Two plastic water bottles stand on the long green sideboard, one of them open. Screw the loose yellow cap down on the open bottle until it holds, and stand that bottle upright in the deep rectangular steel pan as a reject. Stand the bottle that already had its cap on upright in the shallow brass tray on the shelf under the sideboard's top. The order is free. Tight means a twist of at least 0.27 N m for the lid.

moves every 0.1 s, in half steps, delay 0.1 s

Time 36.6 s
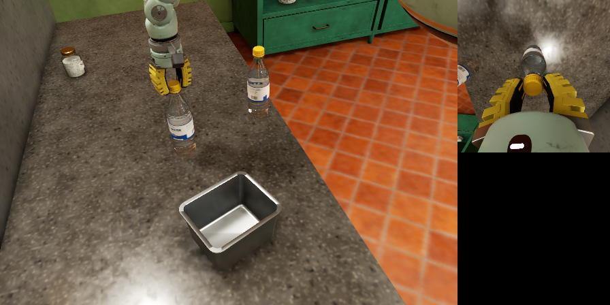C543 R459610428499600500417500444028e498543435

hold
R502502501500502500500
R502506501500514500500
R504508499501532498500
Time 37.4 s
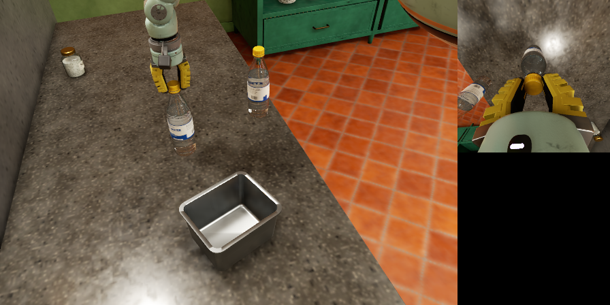C543 R460610428499600500402499480025e498545435

R507516498501572498500
hold
hold
hold
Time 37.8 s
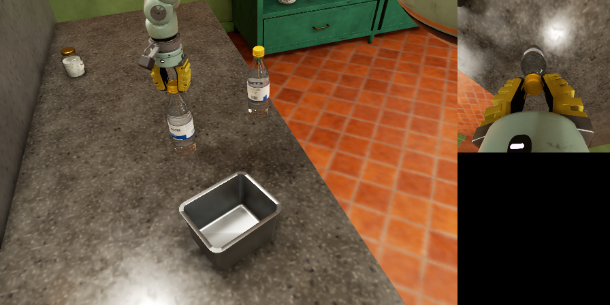C543 R460610428500600500402500520026e500549434

R506524500499530498500
R509530498498558499500e505536491
R511534499501586498500e509544482
R515536500501598498500e508546479
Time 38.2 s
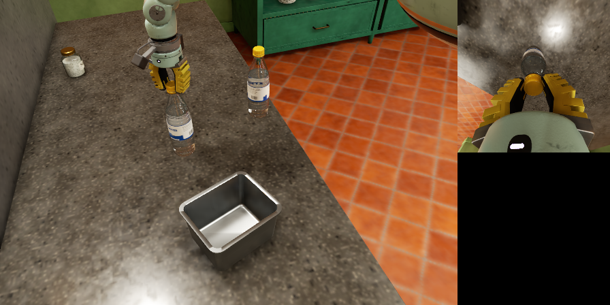C543 R459610428499600499410499543027e500552433

R514536496501592498500
R513534497501572496500
R513530497499542496500
hold
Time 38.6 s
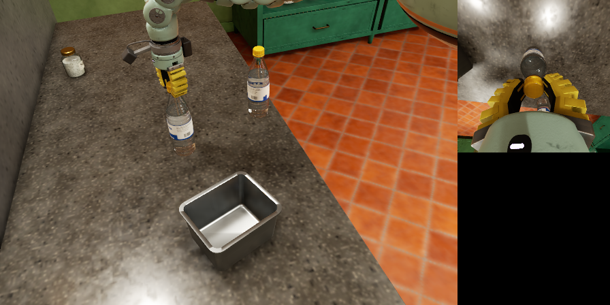C543 R459612428499600500446499584030e501557429

hold
R511524497501502496500
hold
hold
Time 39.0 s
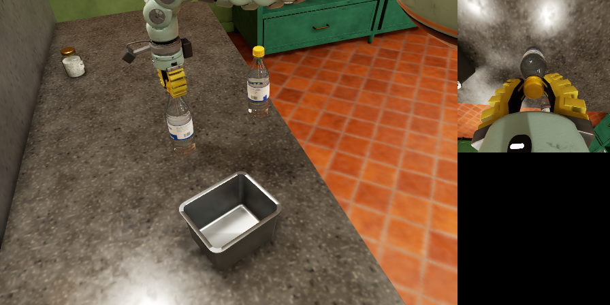C543 R459612428499600500449499586029e501557429

R507514498
R502504499499502498513
R500504500
hold
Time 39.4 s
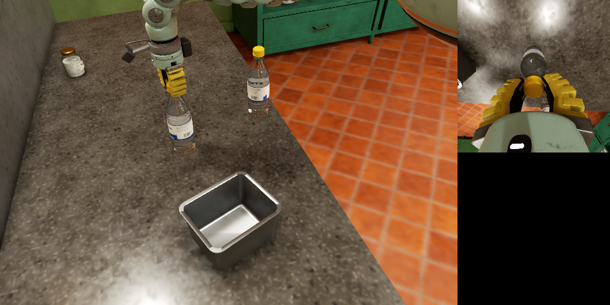C543 R459611428500600500450500586027e500556429

R501508498500500500500
hold
hold
R499500502500494500500
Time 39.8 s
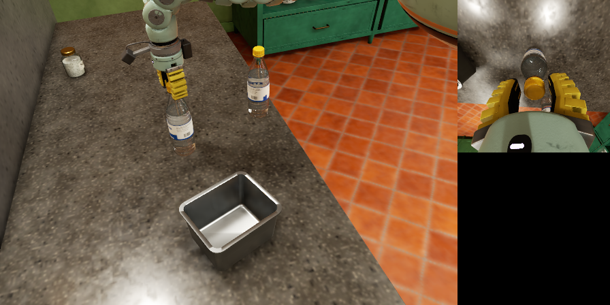C543 R459612428500600500450500586046e500556430

R499498502500460500500
R499494502500420500500
R502492501500398500500
R502494501500394500500
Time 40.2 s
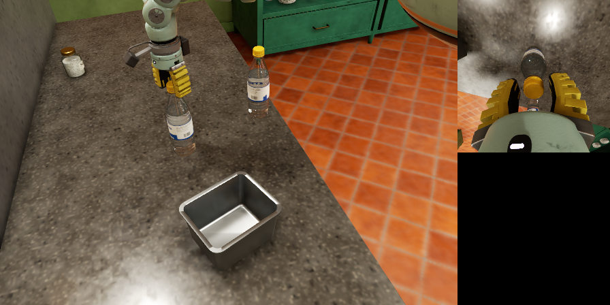C543 R459611428500600500422500563047e500554431

R500494500500394500500
R499492502500400500500
R499494502500434500500
hold
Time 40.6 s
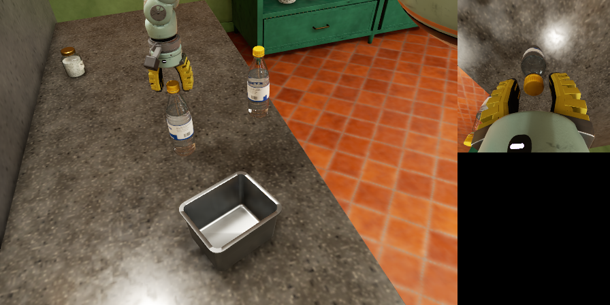C543 R459610428500600500400500497047e498547435

hold
hold
hold
R498500499500500500460
R498500499500500500460
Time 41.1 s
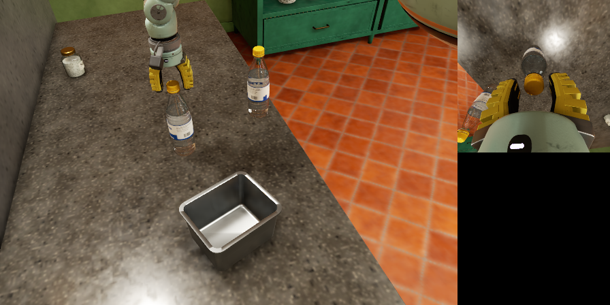C543 R459610428500600500400500493047e498545435

R498500499500500500460
hold
hold
R500500500500500500460
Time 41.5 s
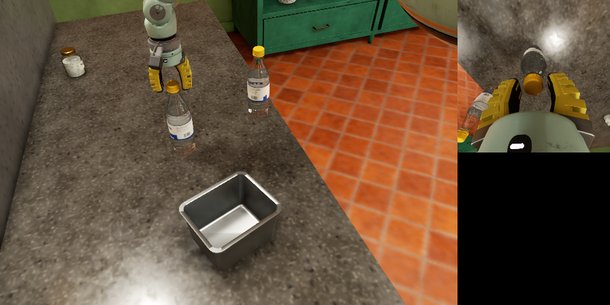C543 R459610428500600500400500493040e498546435

R500500500500500500464
hold
hold
hold
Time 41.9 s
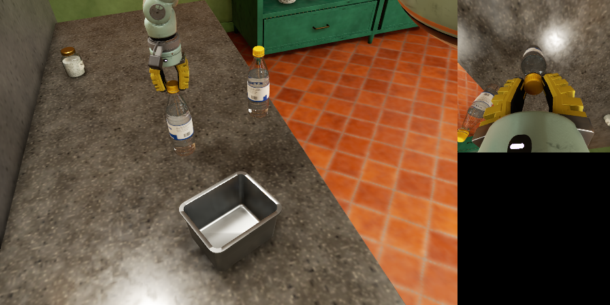C543 R459610428500600500400500493026e498545435

R500502500500502500500
R502506499500510500500
R504512499500520500500
R506514500500532500500
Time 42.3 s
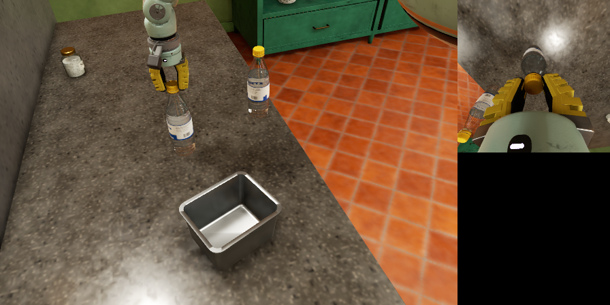C543 R459610428500600500400500497026e498546435

R506518502501542498500
R508526500501554498500
R511534497501568498500
R515536498499586496500
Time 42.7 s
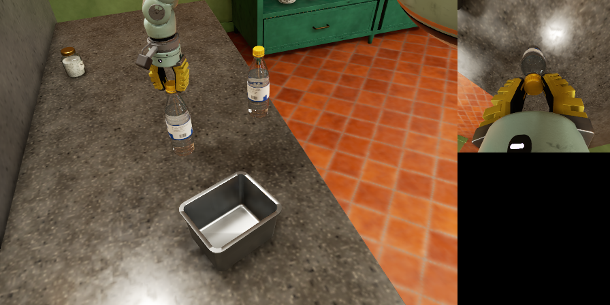C543 R458610428499600500404499527026e499548434

R516536496499596496500
R515536498499576496500
R514534496501546496500
R513530497501526496500
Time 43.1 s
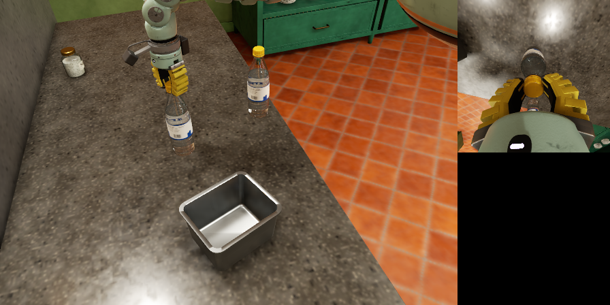C543 R459611428499600499432499573029e500555430

R513528497501522496500
R513526497499522496500
R513526497499522496500
hold
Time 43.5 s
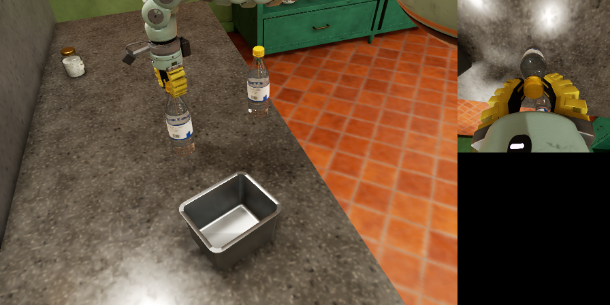C543 R459612428499600500443500582029e500556429

hold
hold
R507514498501504498500
R501506498501504498512
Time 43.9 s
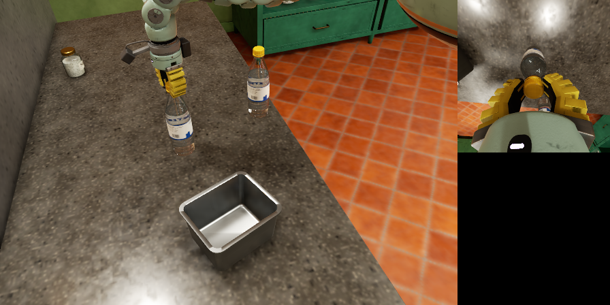C543 R459612428499600500445500584029e500557429

R501504498
hold
R504510499
hold
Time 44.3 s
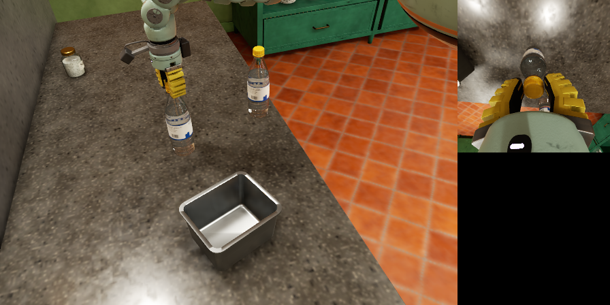C543 R459612428500600500447500585039e499555430

hold
R500500500500494500500
R500498500500458500500
R500494500500420500500e500474516
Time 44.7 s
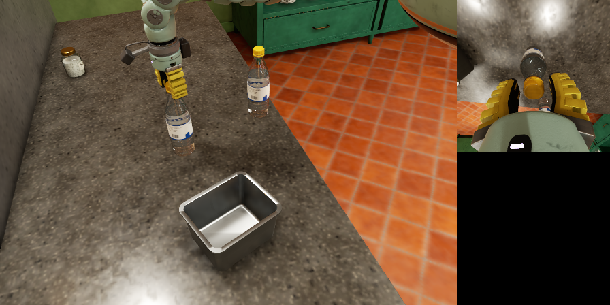C543 R459612428500600500444500583048e499555430

R502492501500398500500
R499490502500394500500
R499490502500394500500
R499490502500402500500
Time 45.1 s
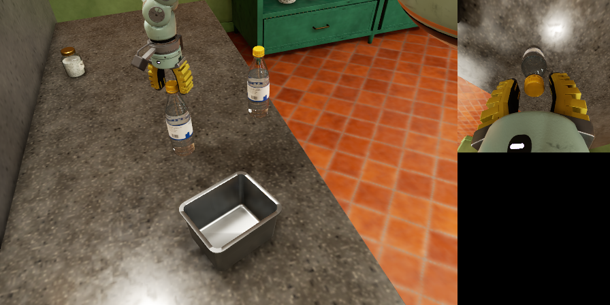C543 R459610428500600500404500527048e498549433

R501494502498436499500
R501498498498472499500
hold
R501500498
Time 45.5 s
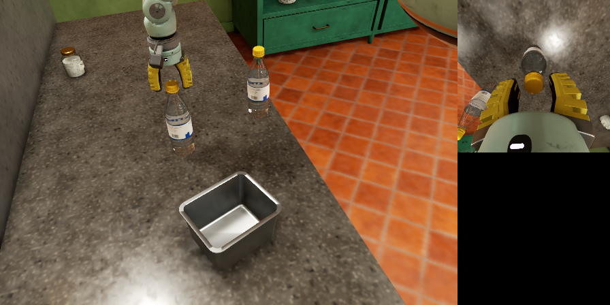C543 R459609428500600500401499489048e498544435

hold
R498500499
R497500497
R497500497500500500460
R499500498500500500460
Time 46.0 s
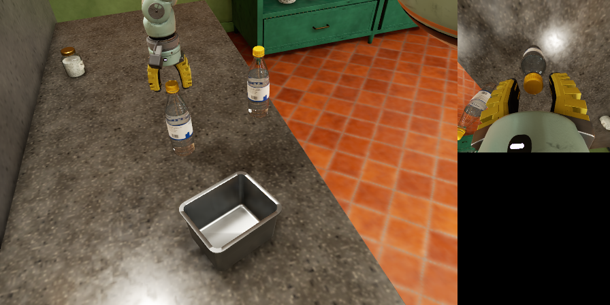C543 R458609428500600500401500489048e497544435

R500500500500500500460
hold
R499500502500500500460
R499502502500500500465
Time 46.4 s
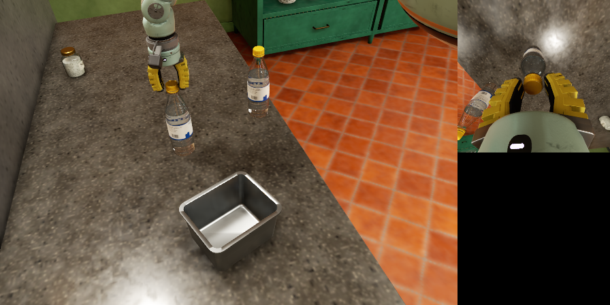C543 R458609428500600500401500489031e497544435

R500502500
hold
R502506499500506500500
R506512500501512498500
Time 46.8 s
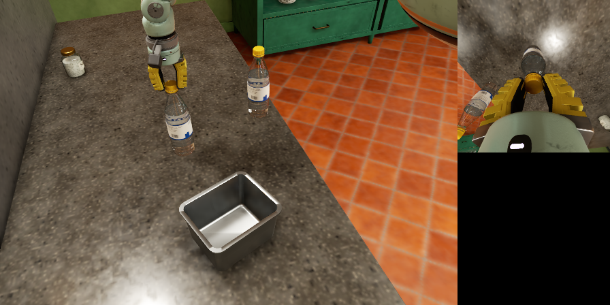C543 R458609428499600500401499489026e497544435

R508518500501522498500
R508522500501532498500
R510524501501540498500
R513526499499546498500
